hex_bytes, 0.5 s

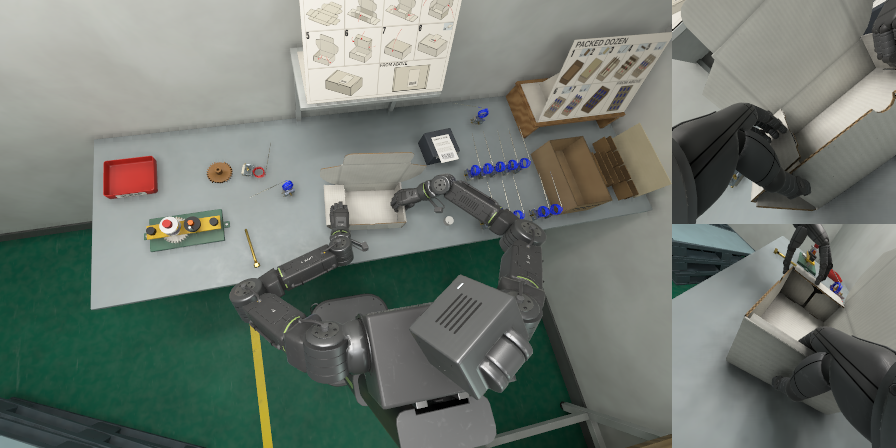R 351 1104 400, -3 99 -14, -100 -3 2, 4, tips 13 34 103, 17 50 104, 3 52 103, -10 53 102, -24 55 92. L 124 1057 345, 6 94 33, 3 32 -95, 65, tips 13 -1 104, 18 -78 105, 3 -79 105, -11 -78 102, -23 -79 90. Base. Camera 1133, 9 95 29, 100 -9 0

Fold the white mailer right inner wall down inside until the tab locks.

7E67F68B17087F07E4FFF7E07438868088708367FD8358157F581E80A8008008007FE8047FE80080080060D800800800800800800800800800800800800800800800800800800
